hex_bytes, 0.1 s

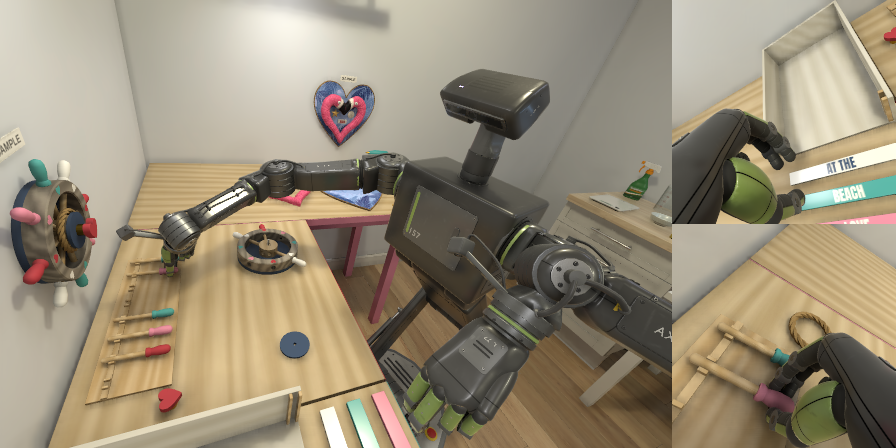R -363 587 624, -17 98 -5, -35 -1 94, 14, tips 15 31 124, 24 60 126, 6 61 125, -10 40 65, -22 40 59. L 180 378 206, 0 100 0, 81 0 58, 28, tips 15 -25 124, 23 -69 125, 6 -68 125, -10 -40 66, -21 -39 60. Base. Camera 609, 8 52 85, 99 -15 0

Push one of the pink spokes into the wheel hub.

8097FE7DE800800800FFF8008008008008008008008008008008007F4800800800800800800800800800B45800800800800800800800800800800800800800800800800800800
